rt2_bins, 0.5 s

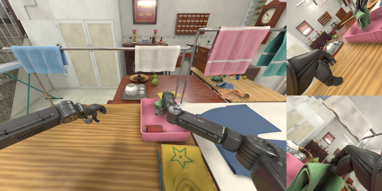R 717 -134 952, 79 -1 -62, 62 0 79, 2, tips 9 27 105, 19 40 105, 2 42 107, -11 41 103, -23 40 92. L 583 240 912, 24 -9 -97, -91 33 -26, 45, tips 12 -11 104, 18 -67 105, 4 -68 105, -11 -68 102, -24 -70 92. Base. Head 0 32. Camera 144 1 1329, 85 0 -53, 0 -100 0

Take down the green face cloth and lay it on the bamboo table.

0 128 134 128 128 128 128 255 128 128 128 128 128 128 128 128 128 128 128 128 128 128 128 128 128 128 128 128 128 114 128 128 128 128 128 128 128 128 128 128 128 128 128 128 128 128 121 128 128 128
